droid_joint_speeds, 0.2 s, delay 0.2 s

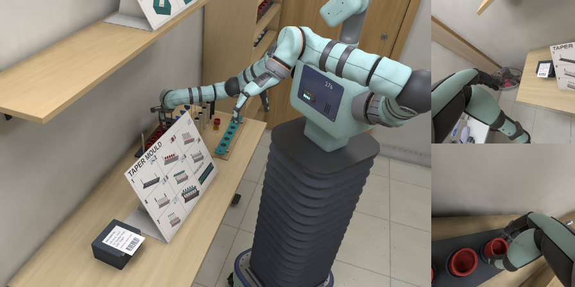R joints 14 39 7 64 36 -98 120, 383 -611 47, 10 10 -99, -23 -97 -12, 26, tips 12 19 104, 18 57 106, 3 57 105. L joints 123 64 -86 109 122 -96 101, 440 113 551, 0 0 -100, -100 0 0, 81, tips 13 10 103, 18 -89 104, 3 -90 105. Torso joints 430. Base. Camera 949 743 1067, -43 -67 -61, -86 51 5

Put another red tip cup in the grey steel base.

[0.02, -0.02, -0.01, -0.09, -0.06, 0.09, -0.04, 0.86, 0.000, 0.000, 0.000, 0.000, 0.000, 0.000, 0.000, 0.000, 0.000, 0.00, 0.00, 0.00, -0.01, 0.00, 0.00, 0.00, 0.00, 0.000, 0.000, 0.000, 0.000, 0.000, 0.000, 0.000, 0.000, 0.000, 0.000, 0.000, 0.000, 0.00]
